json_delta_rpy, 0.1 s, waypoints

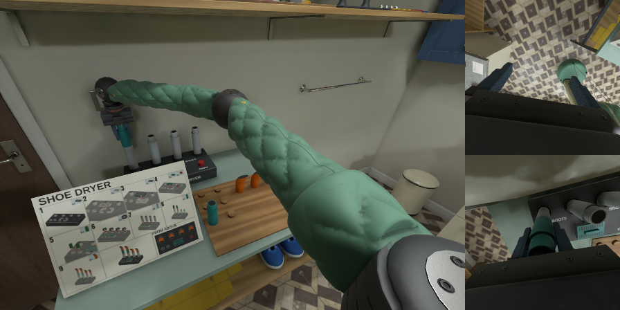R 1050 -117 251, 10 -2 -99, -17 -99 0, 40. L 527 693 539, 0 0 -100, 0 -100 0, 110. Base. Head -35 33. Camera 135 -46 664, 68 -49 -54, -58 -81 1

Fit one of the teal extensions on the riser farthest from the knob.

{"right": {"position": {"x": 0.2, "y": -0.2, "z": -1.1}, "rotation": {"roll": -0.3, "pitch": 0.0, "yaw": 0.0}, "grip": 0.27}, "left": {"position": {"x": 1.2, "y": 0.2, "z": -0.6}, "rotation": {"roll": 0.1, "pitch": 0.0, "yaw": 0.0}}, "head": {"pan": 0.8, "tilt": 0.1}}
